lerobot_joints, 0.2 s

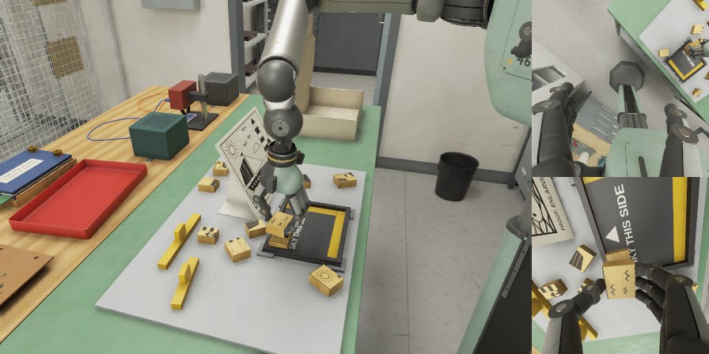R joints 92 53 -119 113 -63 -10 16, 443 -284 92, 2 0 -100, -66 75 -1, 39, tips 0 -29 144, 23 27 146, 0 27 146, -23 28 146. L joints 155 36 -101 130 -75 58 -82, 312 126 523, 0 0 -100, 0 -100 0, 126, tips 0 76 145, 23 -74 147, 0 -74 147, -23 -74 147. Torso joints 903. Base. Camera 728 335 611, -32 -79 -52, -92 38 -1
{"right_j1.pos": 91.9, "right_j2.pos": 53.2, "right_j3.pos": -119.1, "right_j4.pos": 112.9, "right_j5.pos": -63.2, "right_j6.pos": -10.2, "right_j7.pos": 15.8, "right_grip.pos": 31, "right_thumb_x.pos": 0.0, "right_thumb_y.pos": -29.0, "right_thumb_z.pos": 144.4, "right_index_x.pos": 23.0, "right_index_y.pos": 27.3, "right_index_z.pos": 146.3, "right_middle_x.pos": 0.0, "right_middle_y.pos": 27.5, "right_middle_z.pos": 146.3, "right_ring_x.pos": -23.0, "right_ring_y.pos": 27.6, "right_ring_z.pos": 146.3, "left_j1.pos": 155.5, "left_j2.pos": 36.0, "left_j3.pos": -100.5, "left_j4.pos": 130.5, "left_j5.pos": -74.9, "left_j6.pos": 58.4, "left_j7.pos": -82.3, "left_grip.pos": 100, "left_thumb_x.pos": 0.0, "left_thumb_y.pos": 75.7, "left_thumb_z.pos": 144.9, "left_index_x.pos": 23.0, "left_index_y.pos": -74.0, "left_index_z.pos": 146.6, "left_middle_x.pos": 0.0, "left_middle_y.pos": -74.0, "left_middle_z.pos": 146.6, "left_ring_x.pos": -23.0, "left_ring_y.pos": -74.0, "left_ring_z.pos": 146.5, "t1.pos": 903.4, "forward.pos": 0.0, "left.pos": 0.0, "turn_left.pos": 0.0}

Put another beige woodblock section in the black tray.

{"right_j1.pos": 92.1, "right_j2.pos": 60.5, "right_j3.pos": -121.3, "right_j4.pos": 116.7, "right_j5.pos": -62.4, "right_j6.pos": -12.2, "right_j7.pos": 4.7, "right_grip.pos": 19, "right_thumb_x.pos": 0.0, "right_thumb_y.pos": -15.8, "right_thumb_z.pos": 141.4, "right_index_x.pos": 23.0, "right_index_y.pos": 19.5, "right_index_z.pos": 144.4, "right_middle_x.pos": 0.0, "right_middle_y.pos": 19.6, "right_middle_z.pos": 144.4, "right_ring_x.pos": -23.0, "right_ring_y.pos": 19.7, "right_ring_z.pos": 144.3, "left_j1.pos": 155.5, "left_j2.pos": 36.0, "left_j3.pos": -100.6, "left_j4.pos": 130.4, "left_j5.pos": -75.0, "left_j6.pos": 58.3, "left_j7.pos": -82.5, "left_grip.pos": 100, "left_thumb_x.pos": 0.0, "left_thumb_y.pos": 75.7, "left_thumb_z.pos": 144.9, "left_index_x.pos": 23.0, "left_index_y.pos": -74.0, "left_index_z.pos": 146.6, "left_middle_x.pos": 0.0, "left_middle_y.pos": -74.0, "left_middle_z.pos": 146.6, "left_ring_x.pos": -23.0, "left_ring_y.pos": -74.0, "left_ring_z.pos": 146.5, "t1.pos": 903.3, "forward.pos": 0.1, "left.pos": 0.0, "turn_left.pos": 0.0}
